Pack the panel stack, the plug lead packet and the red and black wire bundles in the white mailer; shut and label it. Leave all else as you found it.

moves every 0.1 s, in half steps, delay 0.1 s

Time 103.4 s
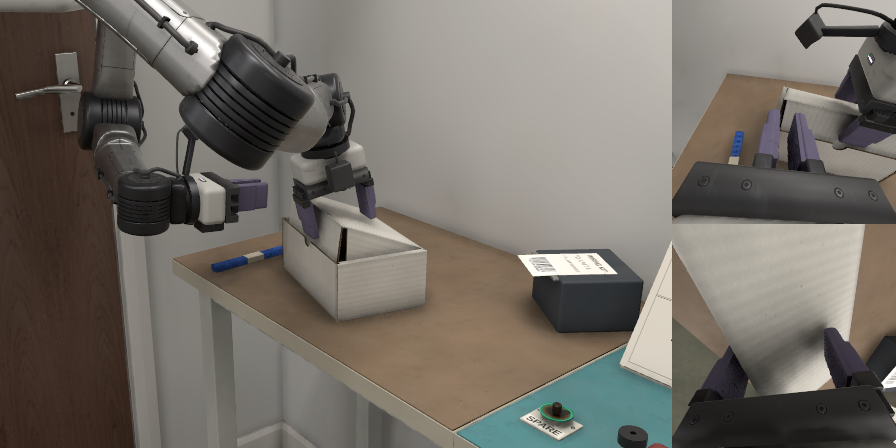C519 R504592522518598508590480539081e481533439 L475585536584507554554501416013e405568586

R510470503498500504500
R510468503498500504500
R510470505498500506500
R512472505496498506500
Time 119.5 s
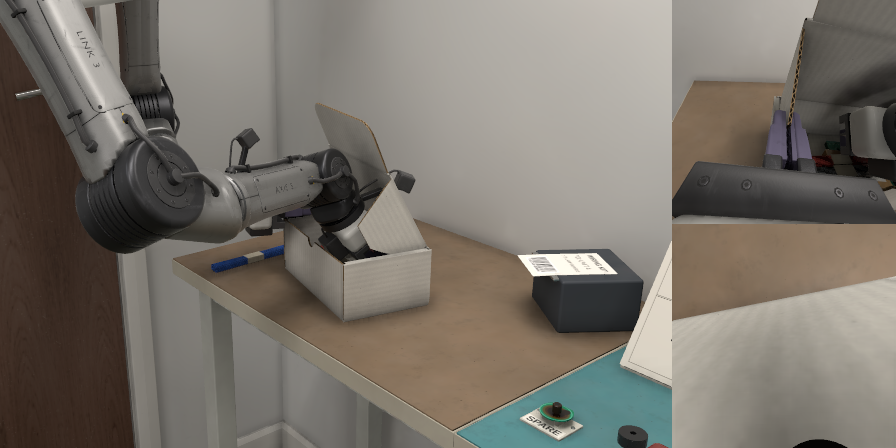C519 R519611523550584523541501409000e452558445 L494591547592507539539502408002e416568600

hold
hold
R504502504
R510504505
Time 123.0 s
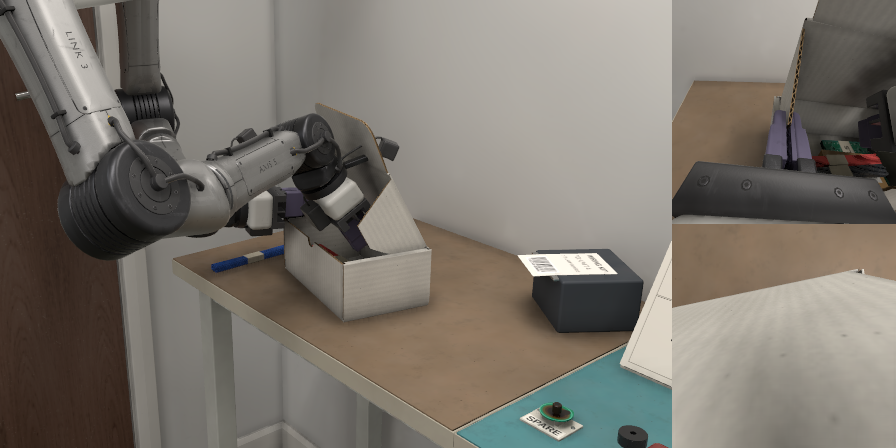C519 R512597520550584523541501409000e449558438 L494591547592507539539502408002e416568600

R450414473498500500540e494488462
R452410473498496500540e498486466
R456406471496492500540e508480467
R468402468488484501540e530472472
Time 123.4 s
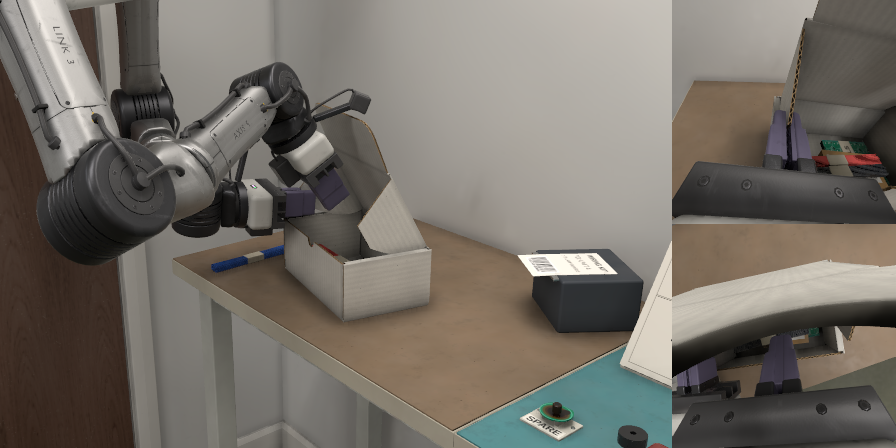C519 R502579515549584523542500409000e448555430 L494591547592507539539502408002e416568600

R480404469482476501540e549462477
R499414476478470501540
R513426481478468503540
R523436487478466503540
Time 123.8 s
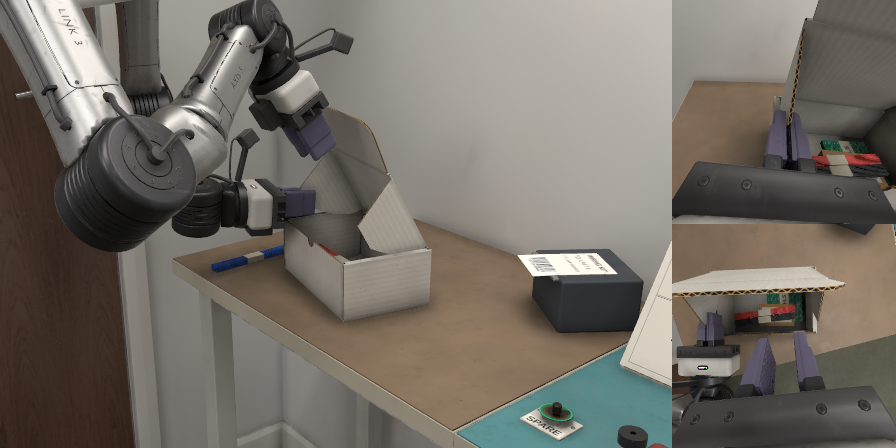C519 R497560509546586521556491417028e456548425 L494591547592507539539502408002e416568600

R532440494478466503539
R546444505478466505500
R557446517479466509500
R560456526481466509500e584424527
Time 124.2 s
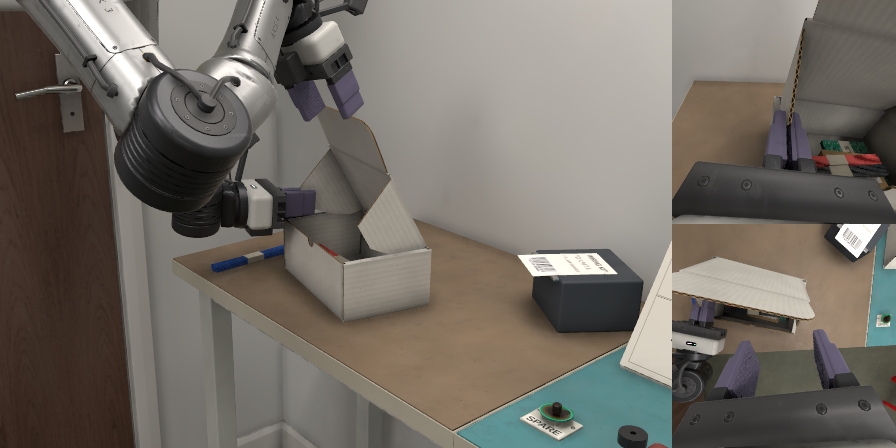C519 R503547507538591518574481435064e470538426 L493591547592507539539502408002e416568600

R554468533483466509500e576422526
R544480527482464507500
R530488524484464507500
R519494519484464505500
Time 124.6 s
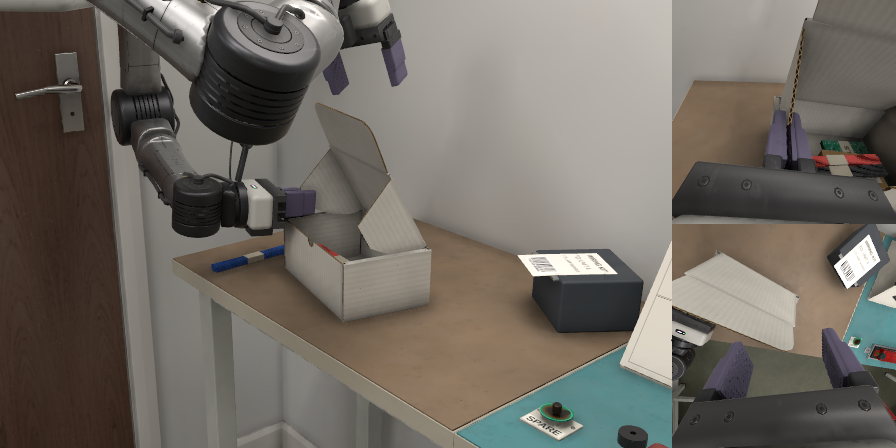C519 R515540513528595513589479459076e485524432 L494591547592507539539502408002e416568600

R515498517486464505500
R513504517486462507500 L500500500
R511510519488462509500
R509516521488464509500
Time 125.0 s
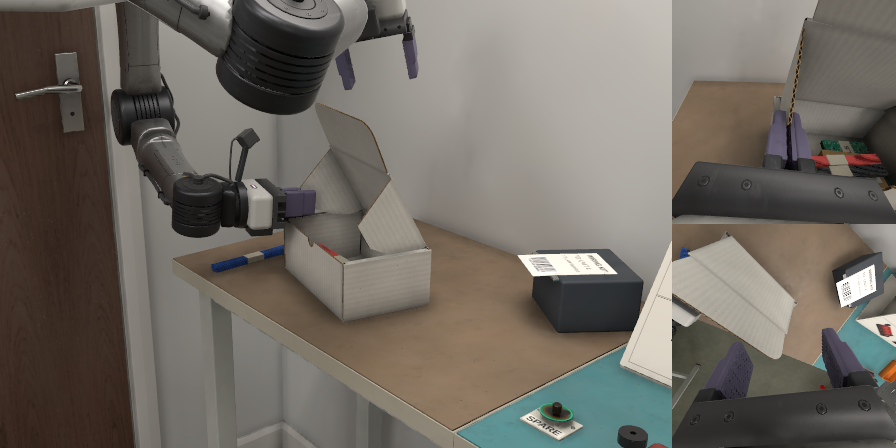C519 R518540517521597510597481486076e490518436 L494591547592507539539502408002e416568600

R507520524488464509500
R506526526489464511500
R506532528489464513500
R504538528491464513500
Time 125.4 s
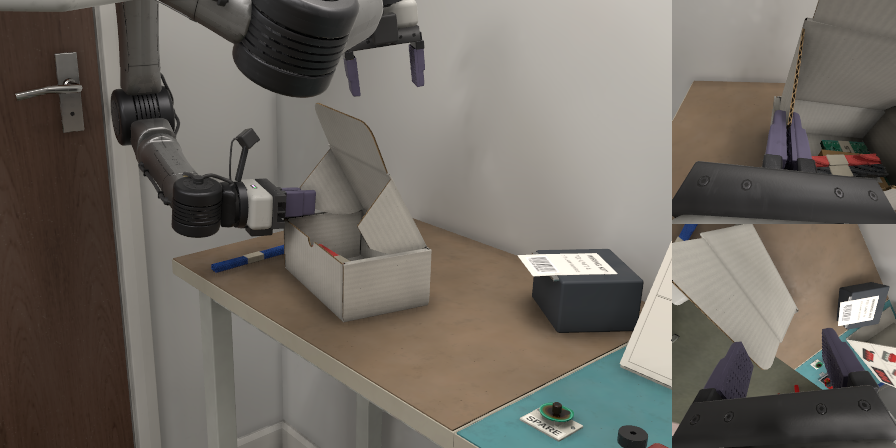C519 R520544522512599506598488513076e493516442 L494591547592507539539502408002e416568600

R504538530491464513500
R504530526493472510500
R503518520494480508500
R501508510498488506500
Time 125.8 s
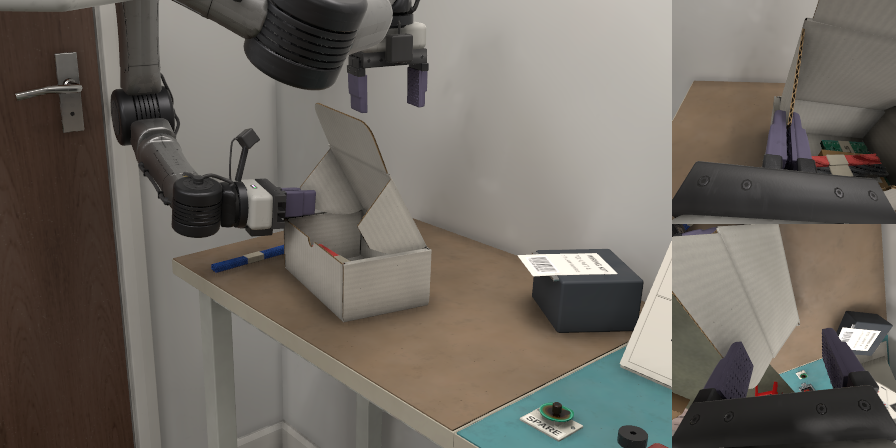C519 R521551527502600501593498537076e495516450 L494591547592507539539502408002e416568600

R500502504500496502500
hold
hold
R482512493
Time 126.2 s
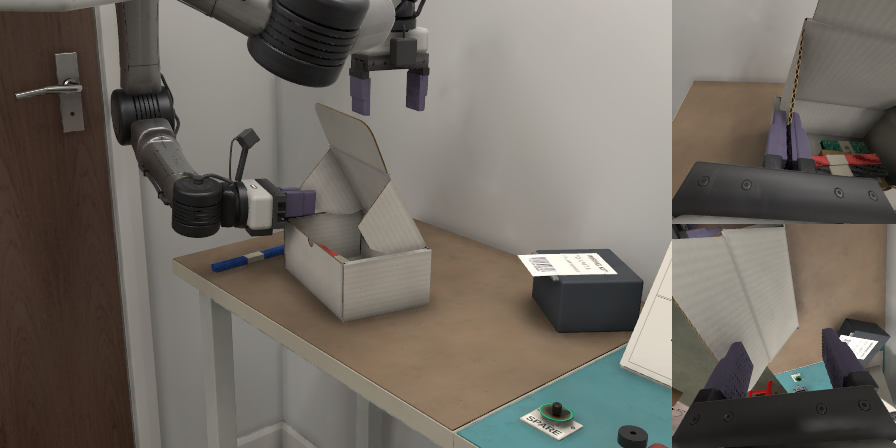C519 R521552529499600500591501542076e495515452 L494591547592507539539502408002e416568600

R465524486500500498500
R455532479
R455534479
R459540480
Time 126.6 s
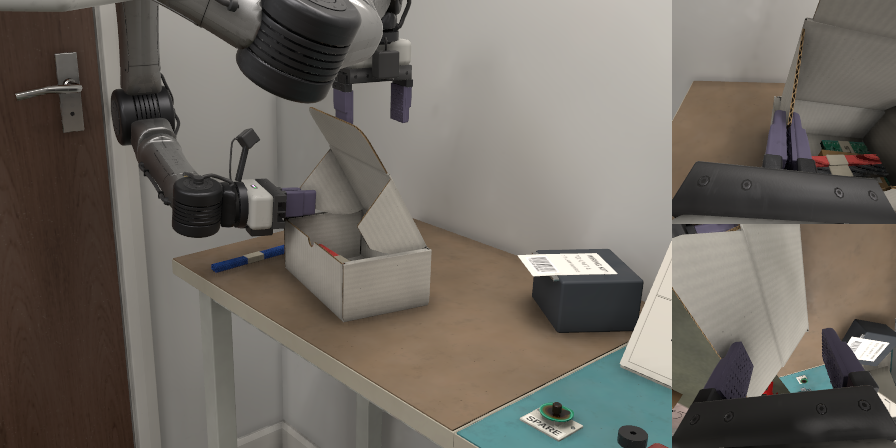C519 R514557526501600500591499542076e493519448 L494591547592507539539502408002e416568600

R463546482
R473552488
R484558493500500500495
R496558498
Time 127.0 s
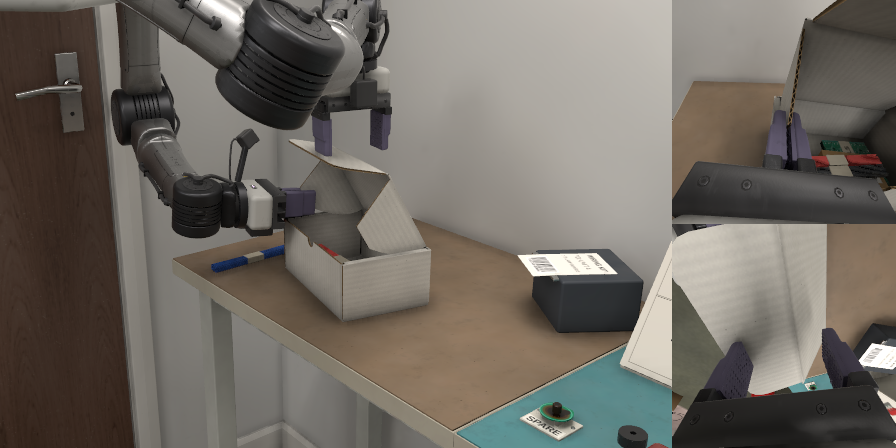C519 R508566523501600500591499542076e489524444 L494591547592507539539502408002e416568600

R504554502500500500491
R510544505
R510536505500500500500
R510520503
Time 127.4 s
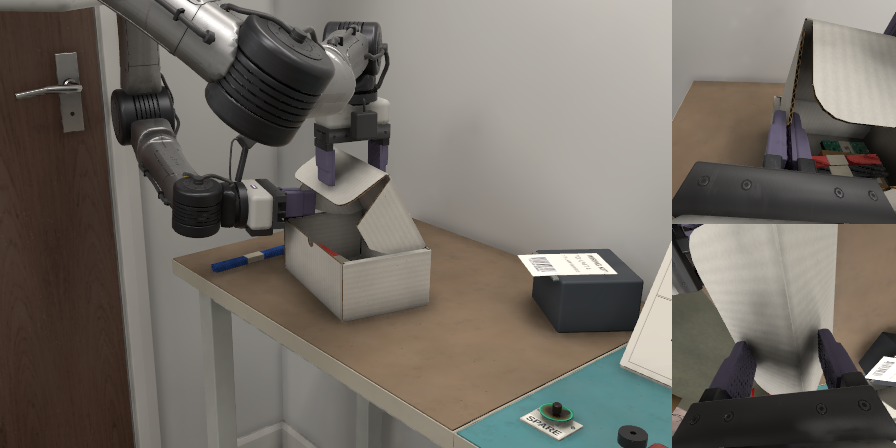C519 R508577523500600500591500542067e486529444 L494591547592507539539502408002e416568600

R504508502
hold
hold
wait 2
L500500500498500500511
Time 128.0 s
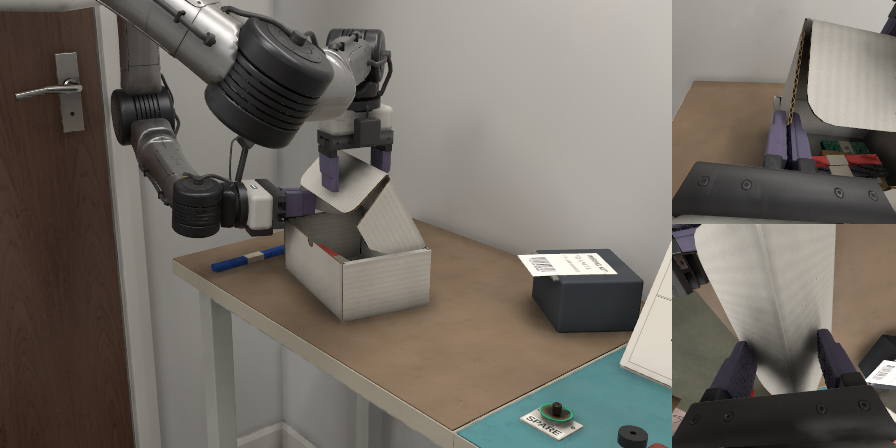C519 R509578524500600500591500542067e486529445 L494591547592507539539502408002e416568600

hold
hold
hold
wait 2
L490498495
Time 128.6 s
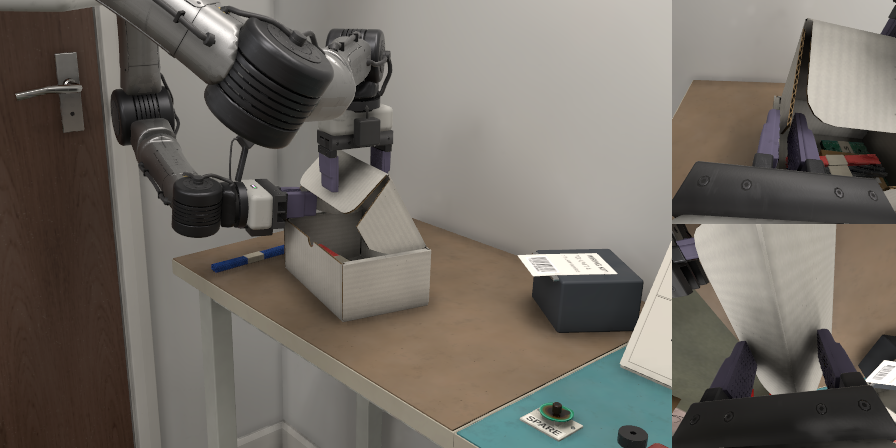C519 R509578524500600500591500542067e486529445 L494591547592507539539501408013e416568600

L471498486
L453496477
L446494471500496500500
L448486469500488500500
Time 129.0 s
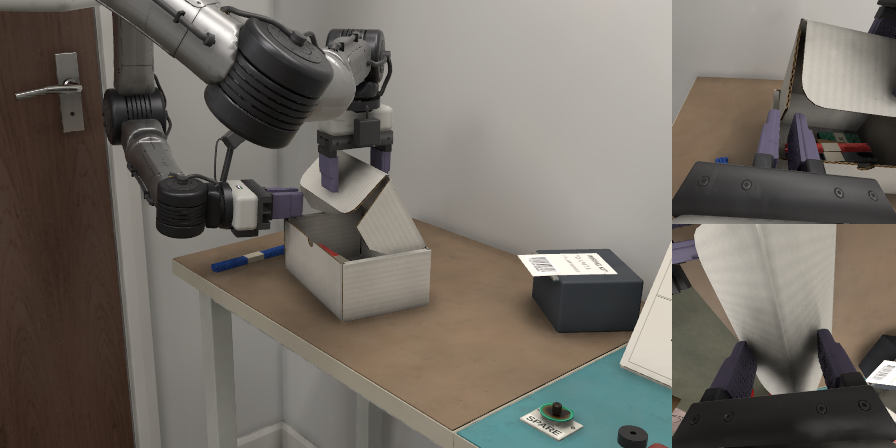C519 R509578524500600500591500542067e486529445 L487590544592507539539501408013e413568599

L458478466500478500500
L466474468500474500500
L474476473500474500500
R500508500502500498500 L483484485500482500500e481498453
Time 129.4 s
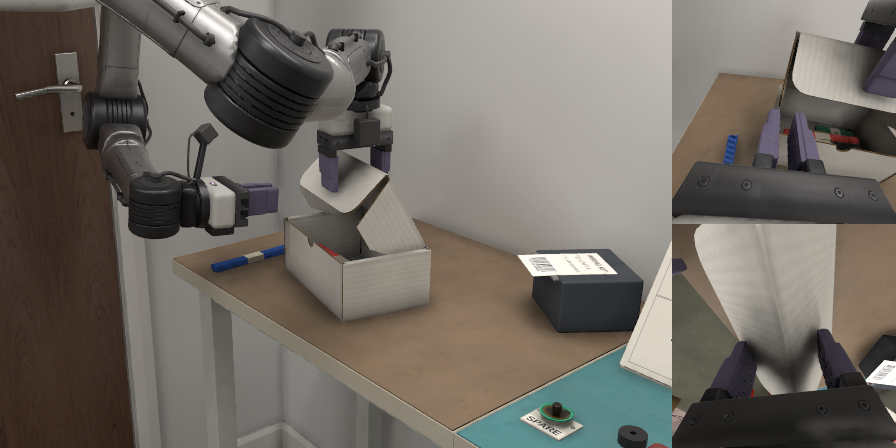C519 R509578524500600500591500542067e486529445 L478586537585508552552501415013e406568588

R496520496504500494500 L494492494e486498475
R490528495505500488500
R490530495509500483500 L500500500
R492530496511500477500
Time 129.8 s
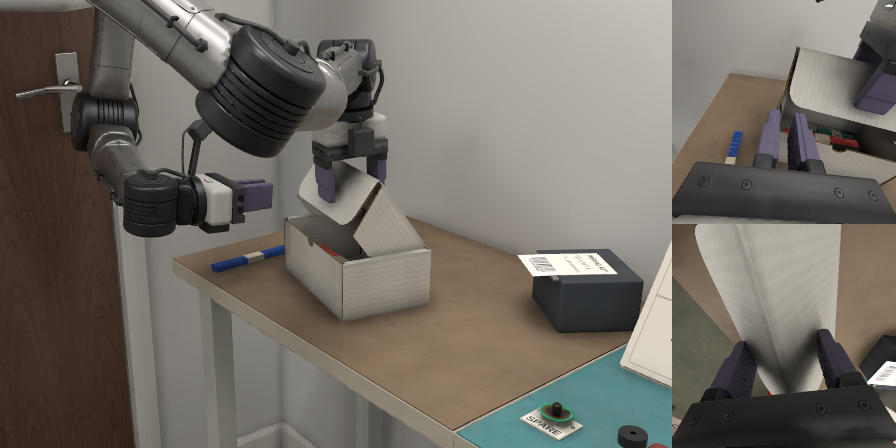C519 R508582523506600503591494542067e484531443 L477585536582508557557501418013e404568582

R492528496512500473500
R492522496512500473500
R494516496509500479500
R496510498505500488500
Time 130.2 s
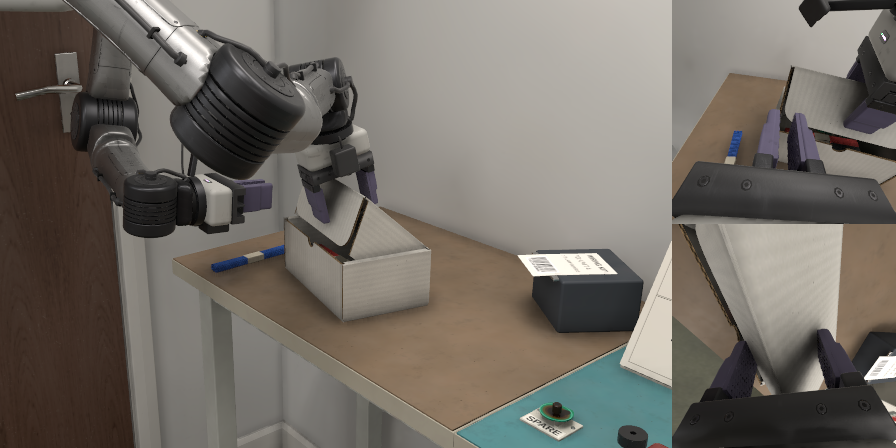C519 R506587522523597511588475540067e479535438 L476585536582508557557501418013e404568582

hold
hold
hold
R502504502502500496500
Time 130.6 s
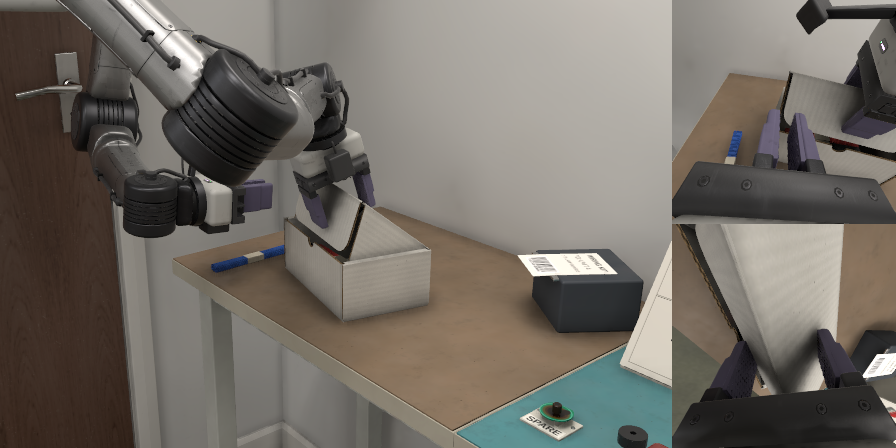C519 R505588522526596512587471540067e477536436 L477585536582508557557501418013e404568582

R500508500504500492500
R498510500505500490500
R498510500505500488500
R498510500507500488500
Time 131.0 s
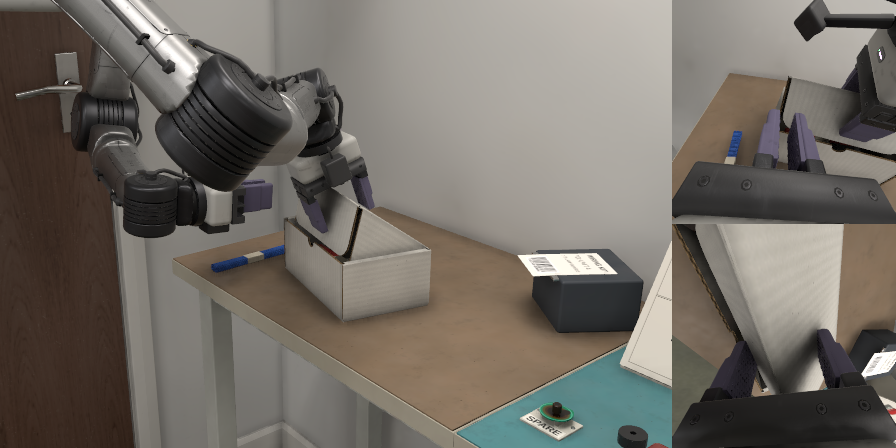C519 R505590522531594514585466539067e476537435 L477585536582508557557501418013e404568582

R498510500505500488500
R498510500505500490500
R496510498504500494508
R494510496498500504500
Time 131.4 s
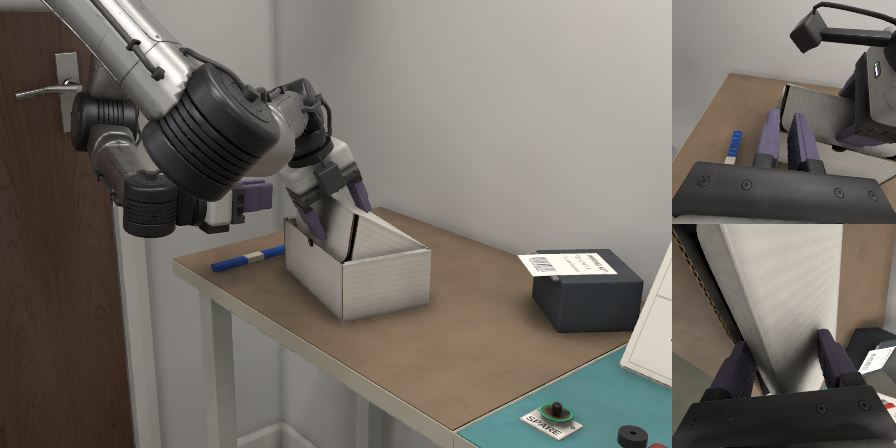C519 R505592522538591518582458538067e473539434 L477585536582508557557501418013e404568582

R492510494493500514513
R490510495489500523500
R488508495488500527500
R486510495486500529500
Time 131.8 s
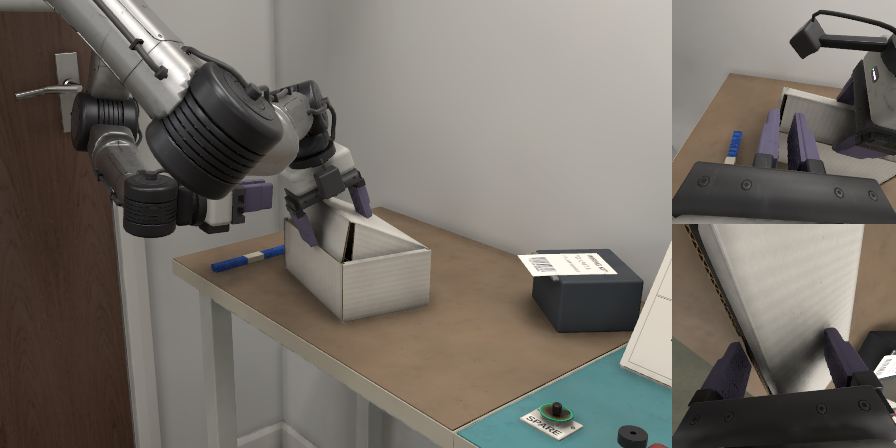C519 R503593521528595513586469540081e474539435 L477585536582508557557501418013e404568582

R488514495486500529500
R490514497489500525500
R494514498491500521500
R496514498493500516500
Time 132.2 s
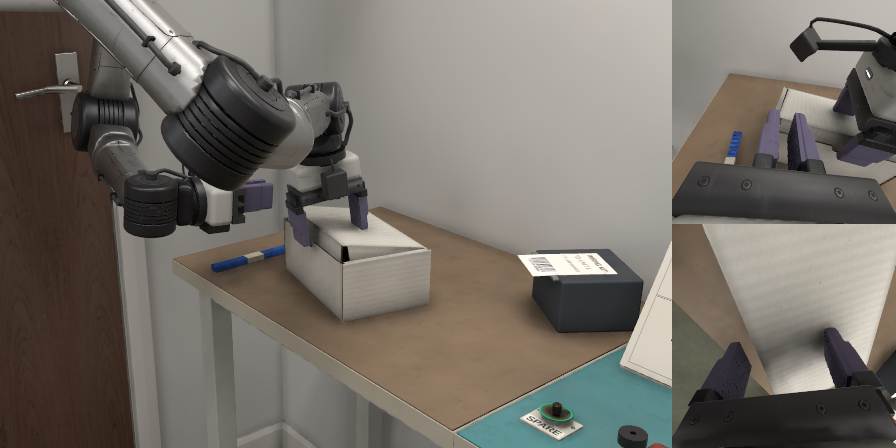C519 R501596520510599505590488541081e477538438 L477585536582508557557501418013e404568582

R498514500495500510500
R498514500
R498512500498500502500
hold
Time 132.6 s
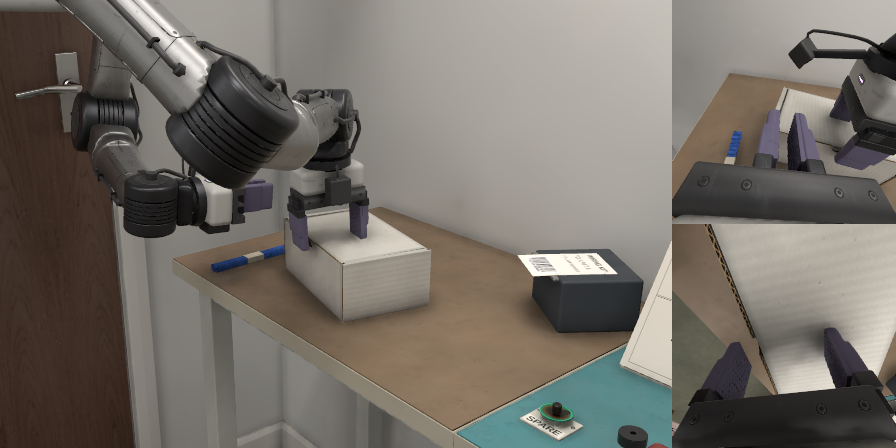C519 R500598520504600502591495541081e477538441 L477585536582508557557501418013e404568582

hold
hold
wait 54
R500480500
R500454500
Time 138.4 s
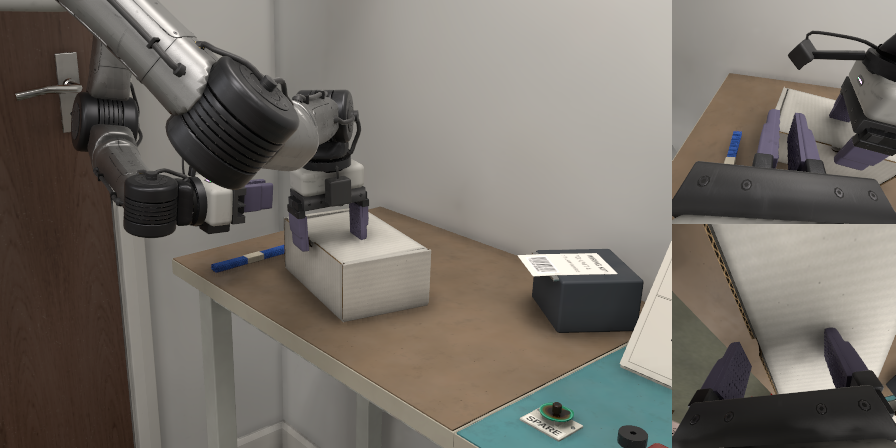C519 R500598520504600502591495541081e477538441 L477585536582508557557501418013e404568582

R502438500e521472491
R500446498
R500466500
hold
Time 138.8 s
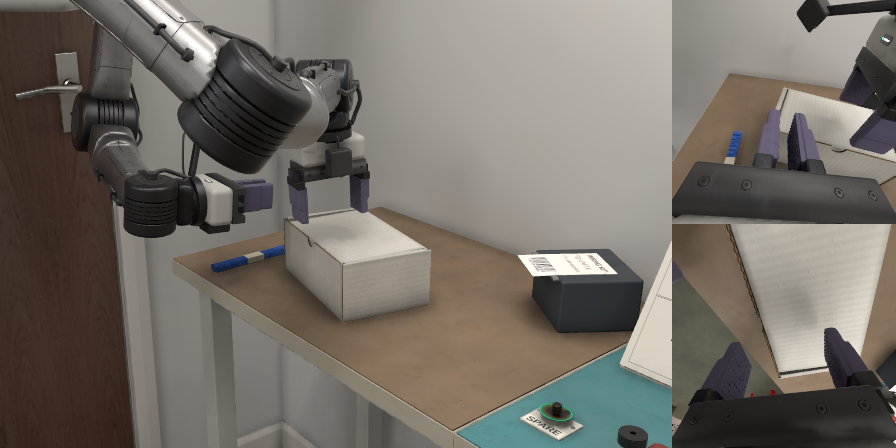C519 R500587519504600502591496542081e481534439 L477585536582508557557501418013e404568582

hold
hold
hold
R500492500e500492500 L500492500e500492498
R500478500e500478500 L500476500e500476498
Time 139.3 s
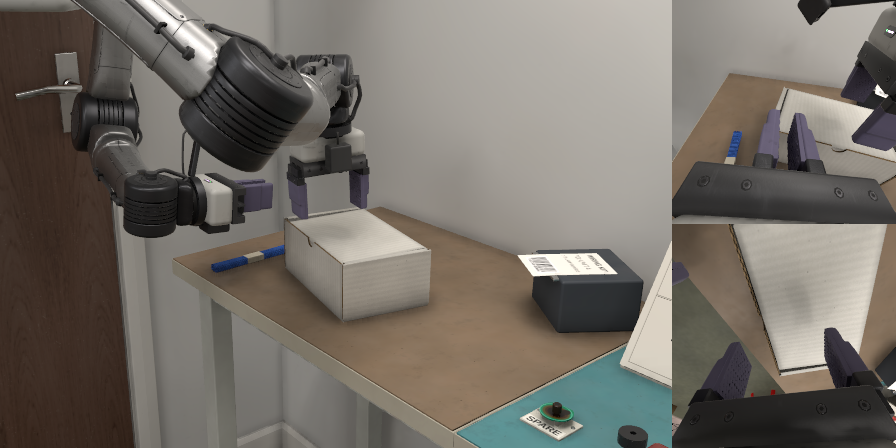C519 R500586520504600502591496542081e481534439 L477585536582508557557501418013e404568582

R502460500e500462500 L500460500e500462498
R502450500e502454498 L500450500e500456500
R500446500e502452498 L500448500e500456500
R500450500e502454498 L500450500e500456500
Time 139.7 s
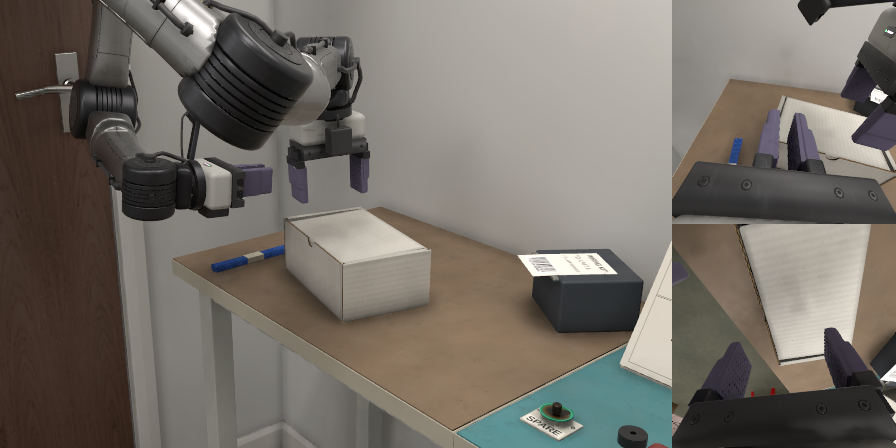C519 R500579520504600502591496542081e481527439 L477577536582508557557501418013e404561582

R500456500e500456500 L500456500e500456498
R500456500e500456500 L500456500e500456498
R498458500e498458500 L500458500e502456498
R500458500e500456500 L500456500e502456500
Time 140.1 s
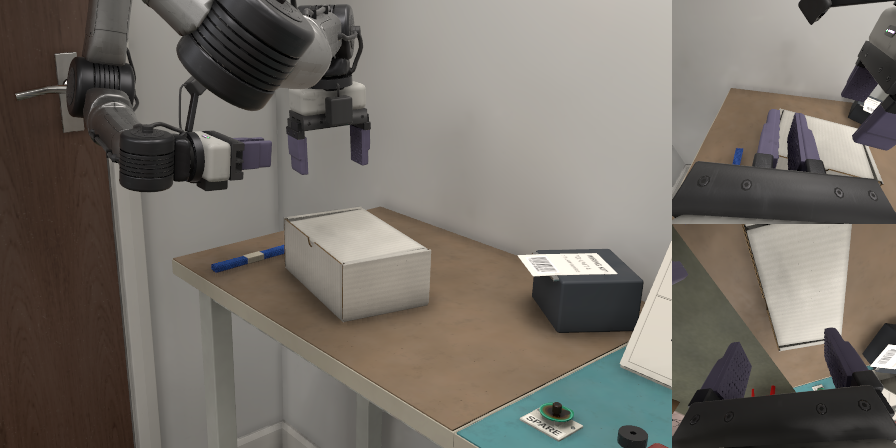C519 R500569520504600502591496542081e481517439 L477567536582508557557501418013e403552582

R500464500e498458500 L500462500e502456498
R500474500e496464500 L500474500e502460498
hold
R500498500
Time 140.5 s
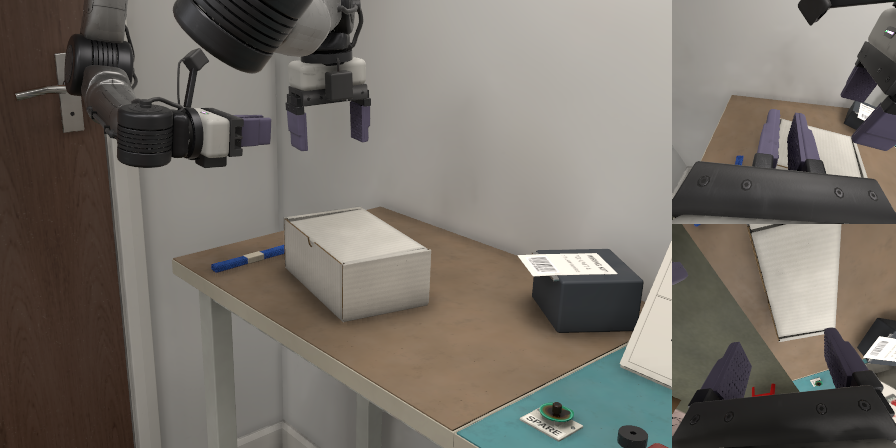C519 R500561520504600502591496542081e481509439 L477560536582508557557501418013e404543582

hold
hold
hold
B502501502
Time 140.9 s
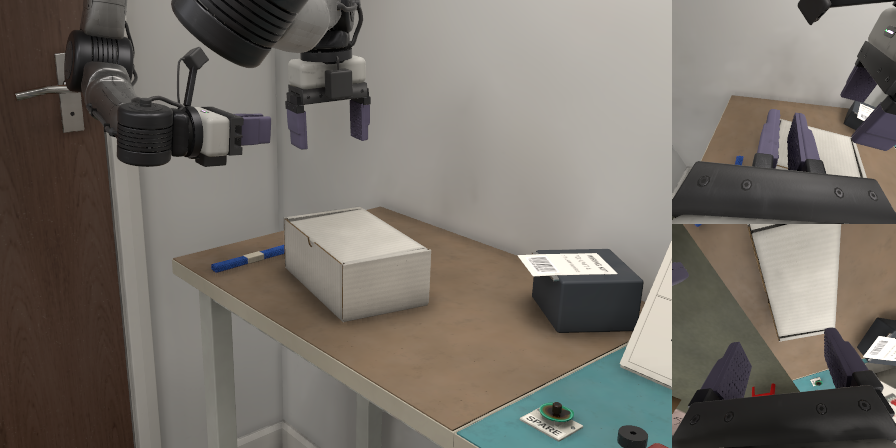C519 R500561520504600502591496542081e481508439 L477560536582508557557501418013e404543582

B509509509
B520520521
B531530532
B536534537
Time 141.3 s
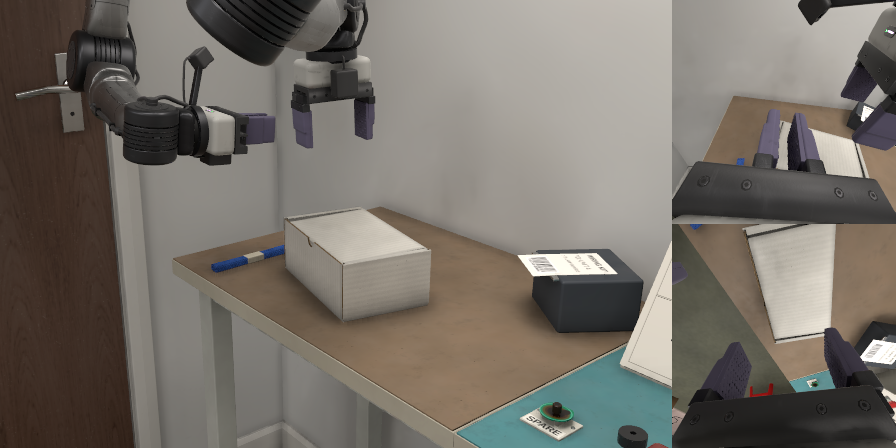C519 R503562524504600501590496544081e487508444 L479560540580508559559501419013e406543585

B535531535
L498500500 B527523527
B514511514
hold
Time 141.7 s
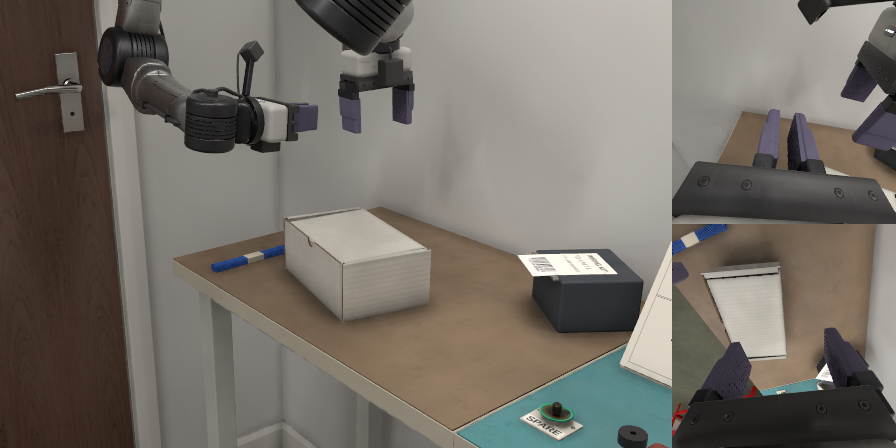C519 R519561546504600502585496552081e509508464 L494559559574507566566501425013e415543596

hold
hold
hold
hold
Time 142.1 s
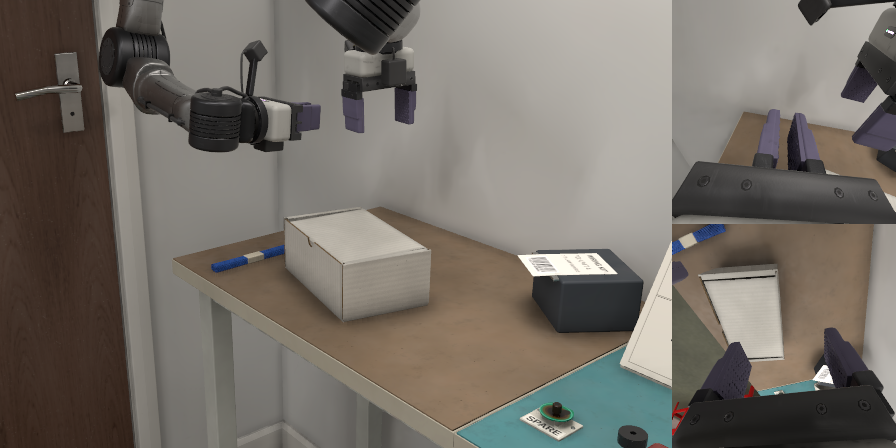C519 R519561546503600502585496553081e510508465 L494560559574508567567501426013e415543596

hold
hold
hold
R508506492504500492460
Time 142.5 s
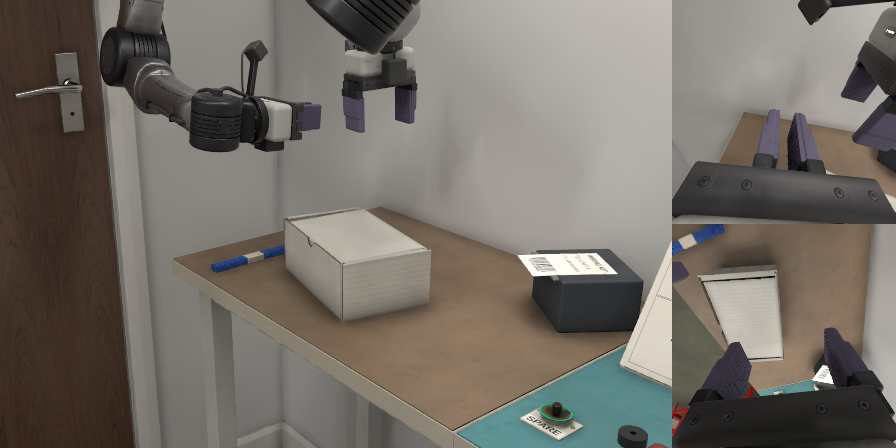C519 R519561547504600502585496553081e510508465 L494560560574508567567501426013e415543596

R513514481507502484460
R516522471510504473460
R518524469514504467500
R520524469516504465500
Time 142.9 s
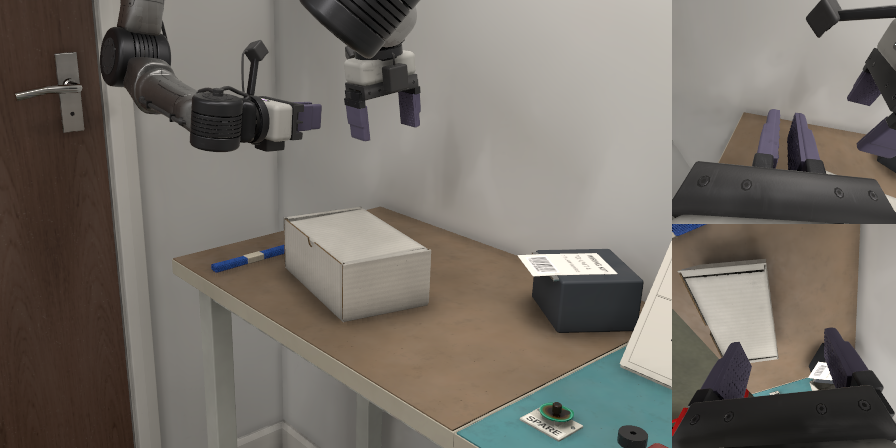C519 R522564544514599506584485551081e509509460 L494560560574508567567501426013e416543596

R522522467516502465460
R524524463518502465463
R524526459518504465500
R525530452518504465500
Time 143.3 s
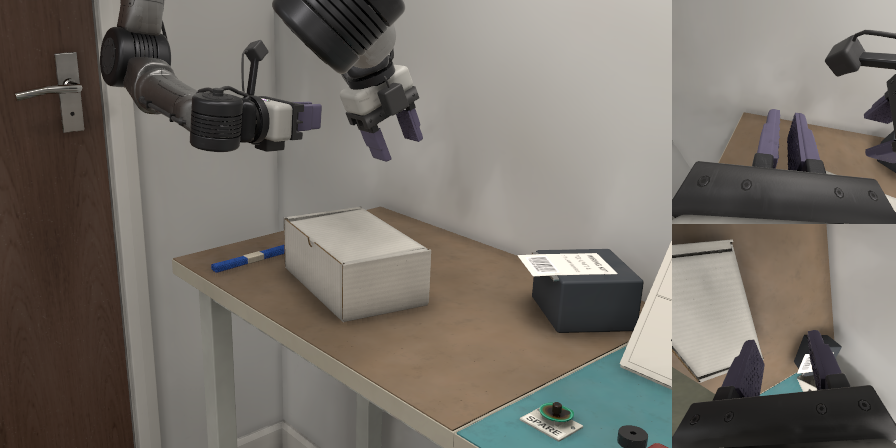C519 R526569537539591517578458546046e502512449 L494560560574508567567501426013e416543596

R529532448518504465500
R533532442518504465500
R534534438518504465500
R536534438518502465500
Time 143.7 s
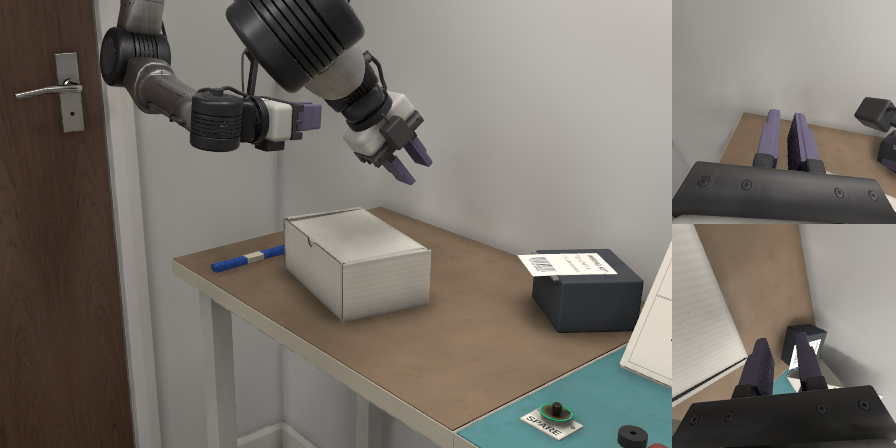C519 R532575526560576526566435537027e492515438 L494560560574508567567501426013e416543596

R538534438518502465500
R540532439518504467500e449518477
R541532441518504467500e449522489
R545532447520504465500e452530503
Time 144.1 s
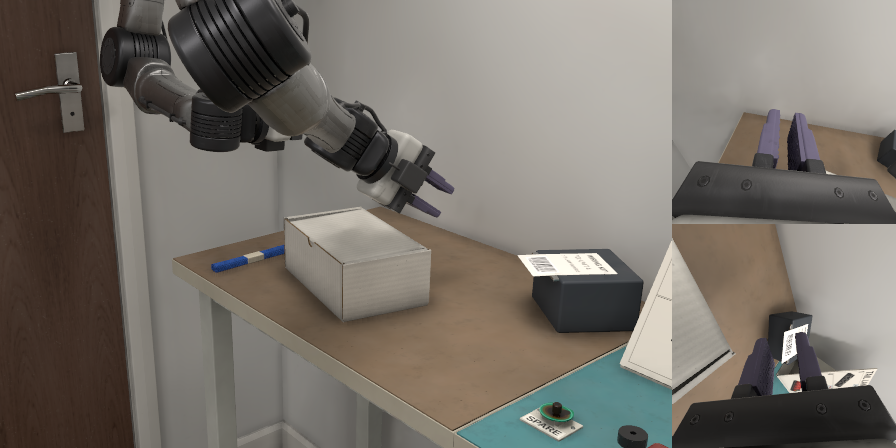C519 R540582513577555533548417527027e480518430 L494560560574508567567501426013e416543596

R545534449518502465500e459534516
R545538455518502465500e476532530
R548540459518502465500e499528544
R550542463520502467500e522526561
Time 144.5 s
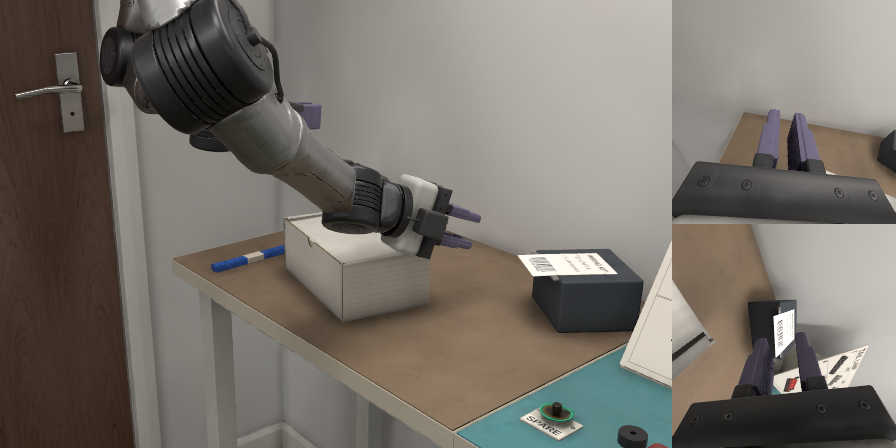C519 R549589503588530537527405515027e472524433 L494560560574508567567501426013e416543596

R550540467518502467500
R543536477514500473500
R533530488511500481500
R520516495507500490500
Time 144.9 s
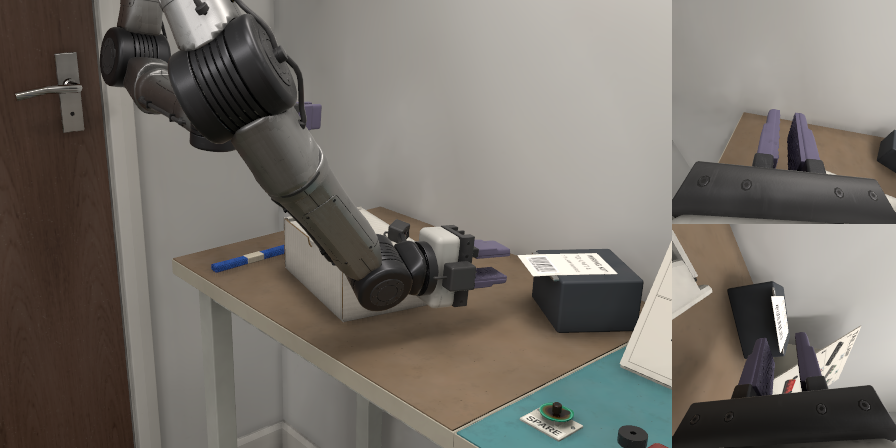C519 R558597496592505539504400503027e478529448 L494560560574508567567501426013e416543596

hold
hold
hold
hold
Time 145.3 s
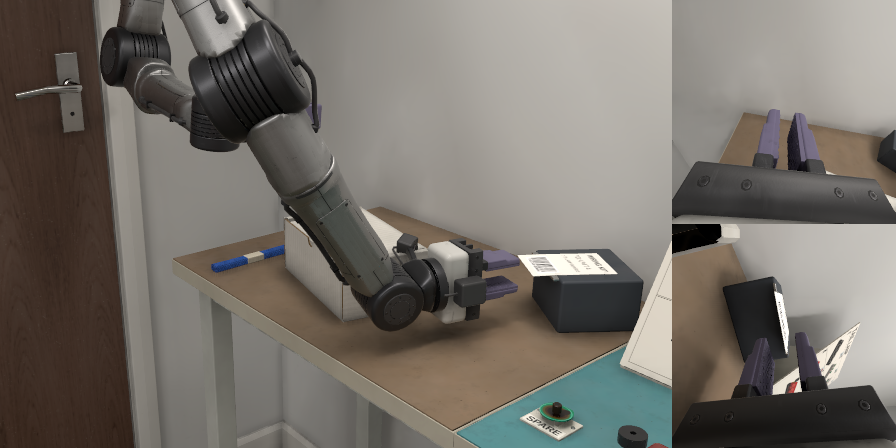C519 R561599495592499539499400500027e480531455 L494560560574508567567501426013e416543596

hold
R512502503
R527502508498500502500
R535500516
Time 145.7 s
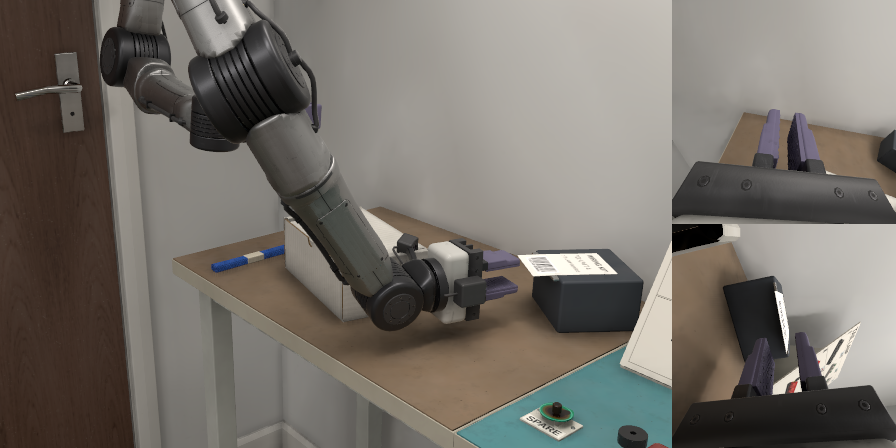C519 R562600495592500539500400500027e481531456 L494560560574508567567501426013e416543596

R535500514
R531502512
R525500511
R517498509
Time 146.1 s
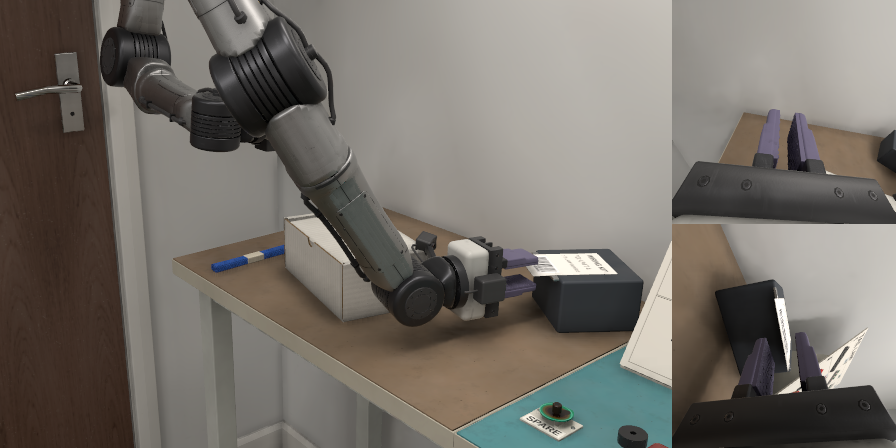C519 R568600498592501539501400500027e485531464 L494560560574508567567501426013e416543596

R506500502
hold
R498502498500500500473
hold
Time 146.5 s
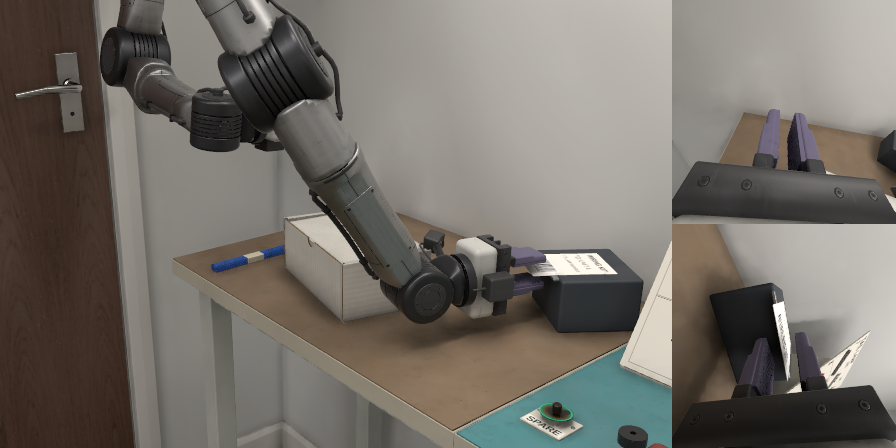C519 R571600499592501539501400500027e486530468 L494560560574508567567501426013e416543596

R500500500
hold
hold
hold
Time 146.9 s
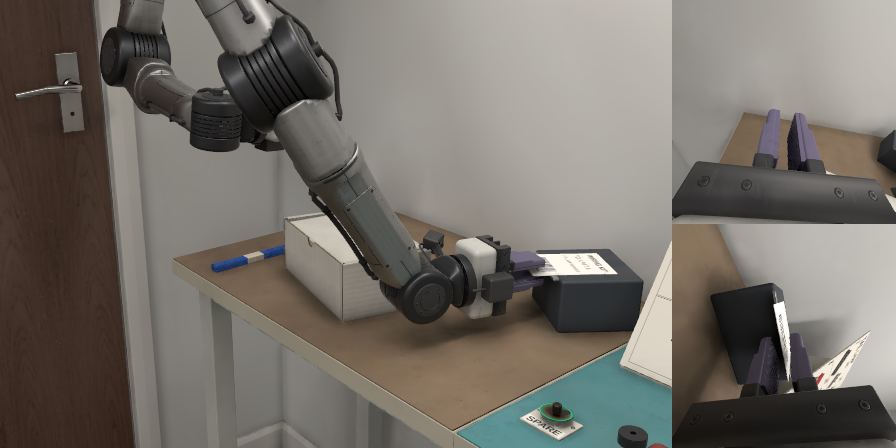C519 R570600499592501539501400500011e486530468 L494560560574508567567501426013e416543596

hold
hold
hold
hold
Le492498494
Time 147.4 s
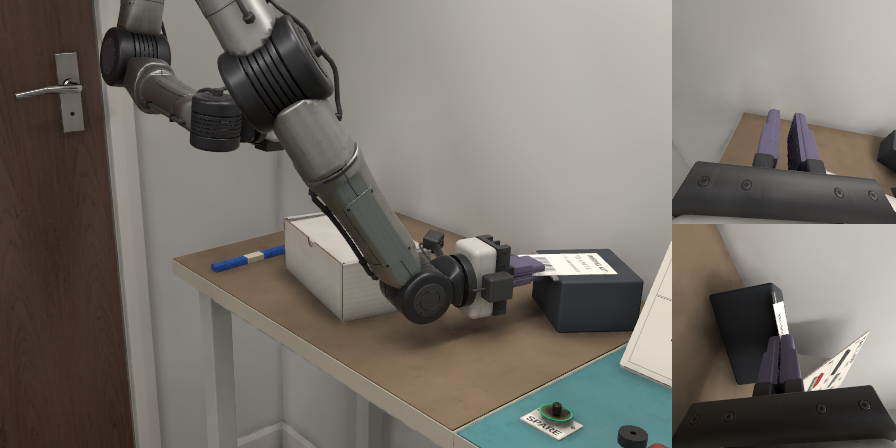C519 R570600499592500539500400500000e486530468 L494560560574508567567501426013e416543596

Le477494483
Le466490474
R500494500 L504502496498500504487e472492472
R500474500 L515504491493500510500e490496475
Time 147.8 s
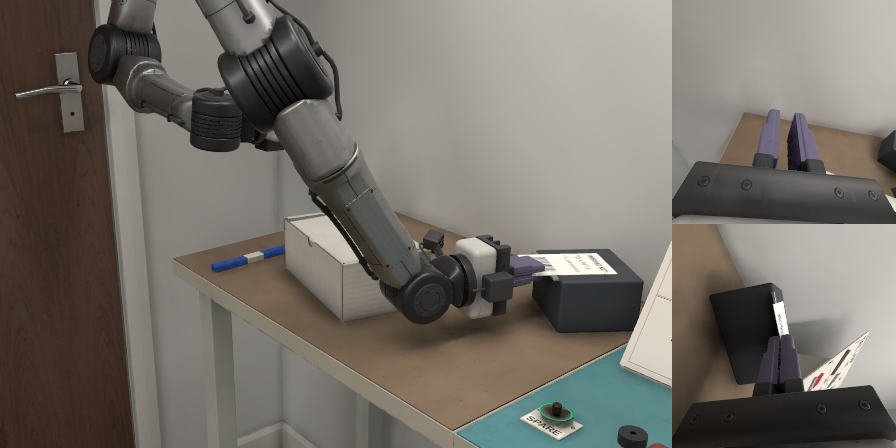C519 R570600499592500539500400500000e486530468 L494560560574508567567501426013e412542593

R500454500 L525508486487500517500e503498476
R500442500 L529508484483502525500
R498442500 L527510484480502531500
R498444502 L525510484478502531500e509500475
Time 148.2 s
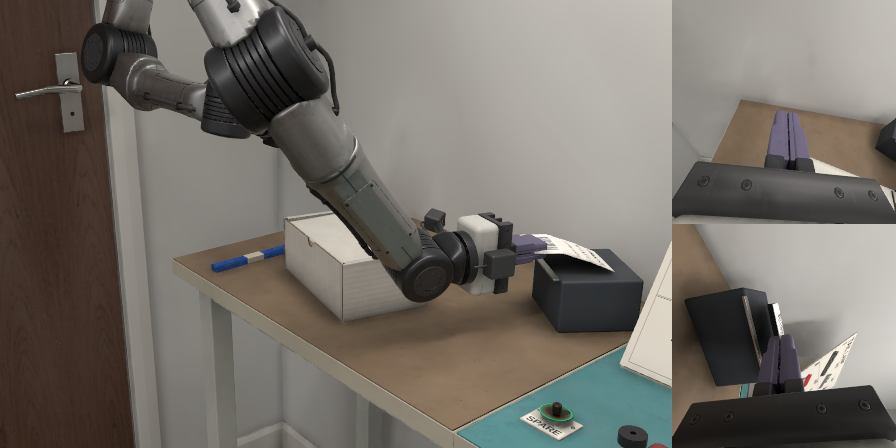C519 R571590499592501539501400501000e485527454 L499561557572525565566504425000e411541588

R482450505500496500500 L525510484478502531500e517502481
R455462513500492500500 L525510486480504531500
R425474519500488498500 L523510487480504533500
R403484524500486498500 L521510483478504533500
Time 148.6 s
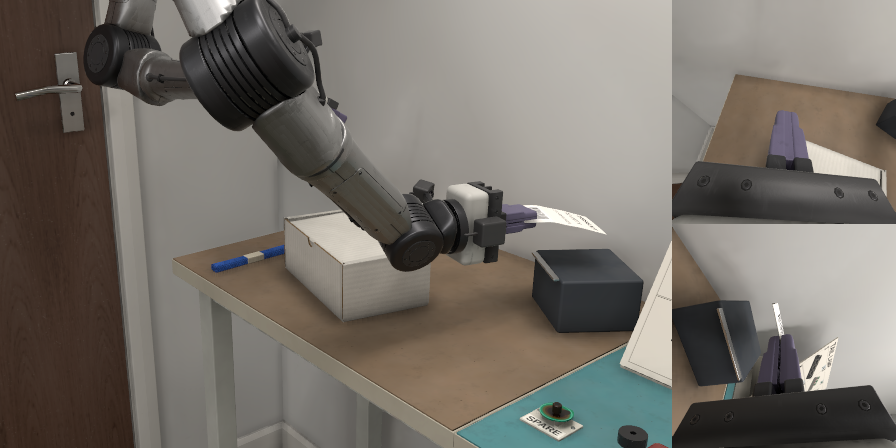C519 R565581501591501542501400501000e481524441 L504563554565550558563507423000e414541583

R393488526502484500500 L523510483478504531500e525500474
R392492529502482500500 L525508484480504531500e539506490
R392496531500482498500 L525510484480506531500e552508499
R390500531500482498500 L529510482478506531500e558508501
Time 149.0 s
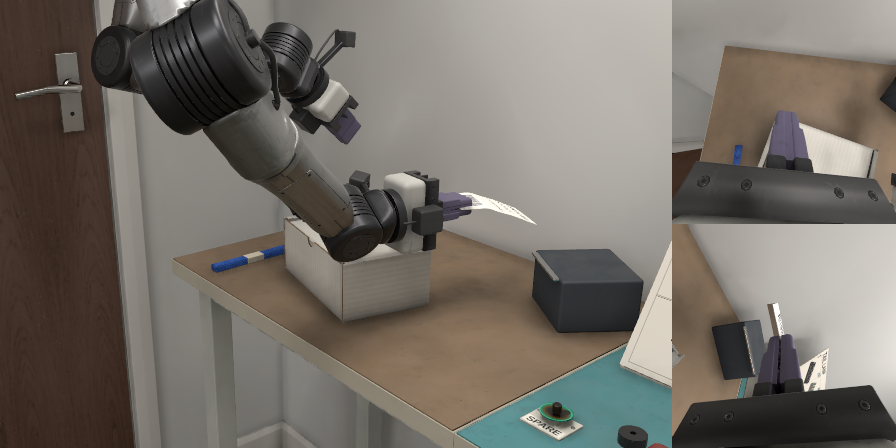C519 R543579506586501552501400500000e472523432 L509565551552571547559510420000e419541578

R390504531500482500500 L529510480478506531500e564508500
R392508531500480500500 L533510478478506531500e568506500
R394510534502480500500 L535510476478508531500e570502500
R396516538502482500500 L535508476478508529500e570498502
